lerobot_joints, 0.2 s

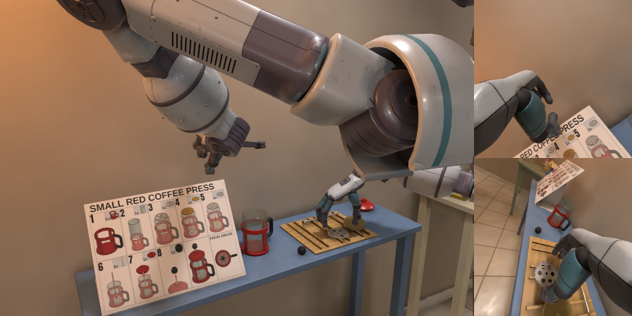R joints 42 33 -45 96 69 -69 -39, 612 -61 68, 0 1 -100, 21 98 1, 88, tips 22 4 153, 30 112 154, 6 112 154. L joints -19 122 -6 137 -4 -59 123, 572 413 346, 50 18 -85, -85 -9 -52, 12, tips 24 -35 133, 26 -81 135, 8 -54 93. Torso joints 566. Base. Camera -525 583 699, 93 -23 -29, -25 -97 -3
{"right_j1.pos": 41.6, "right_j2.pos": 33.0, "right_j3.pos": -45.3, "right_j4.pos": 96.3, "right_j5.pos": 69.1, "right_j6.pos": -68.8, "right_j7.pos": -39.0, "right_grip.pos": 74, "right_thumb_x.pos": 21.5, "right_thumb_y.pos": 3.8, "right_thumb_z.pos": 152.9, "right_index_x.pos": 29.6, "right_index_y.pos": 112.2, "right_index_z.pos": 154.4, "right_middle_x.pos": 6.0, "right_middle_y.pos": 112.2, "right_middle_z.pos": 154.4, "left_j1.pos": -18.8, "left_j2.pos": 122.1, "left_j3.pos": -5.6, "left_j4.pos": 136.9, "left_j5.pos": -3.7, "left_j6.pos": -59.0, "left_j7.pos": 123.3, "left_grip.pos": 10, "left_thumb_x.pos": 24.2, "left_thumb_y.pos": -35.3, "left_thumb_z.pos": 133.2, "left_index_x.pos": 26.0, "left_index_y.pos": -81.0, "left_index_z.pos": 135.1, "left_middle_x.pos": 8.3, "left_middle_y.pos": -54.2, "left_middle_z.pos": 93.4, "t1.pos": 565.6, "forward.pos": 0.0, "left.pos": 0.0, "turn_left.pos": 0.0}

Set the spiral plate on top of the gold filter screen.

{"right_j1.pos": 40.9, "right_j2.pos": 32.5, "right_j3.pos": -45.6, "right_j4.pos": 94.9, "right_j5.pos": 68.7, "right_j6.pos": -67.6, "right_j7.pos": -40.1, "right_grip.pos": 74, "right_thumb_x.pos": 21.5, "right_thumb_y.pos": 3.4, "right_thumb_z.pos": 152.9, "right_index_x.pos": 29.6, "right_index_y.pos": 112.5, "right_index_z.pos": 154.3, "right_middle_x.pos": 6.0, "right_middle_y.pos": 111.7, "right_middle_z.pos": 154.5, "left_j1.pos": -18.8, "left_j2.pos": 122.1, "left_j3.pos": -5.6, "left_j4.pos": 136.9, "left_j5.pos": -3.7, "left_j6.pos": -59.0, "left_j7.pos": 123.3, "left_grip.pos": 10, "left_thumb_x.pos": 24.1, "left_thumb_y.pos": -35.5, "left_thumb_z.pos": 133.0, "left_index_x.pos": 26.0, "left_index_y.pos": -80.9, "left_index_z.pos": 135.0, "left_middle_x.pos": 8.3, "left_middle_y.pos": -54.3, "left_middle_z.pos": 93.2, "t1.pos": 565.6, "forward.pos": 0.0, "left.pos": 0.0, "turn_left.pos": 0.0}
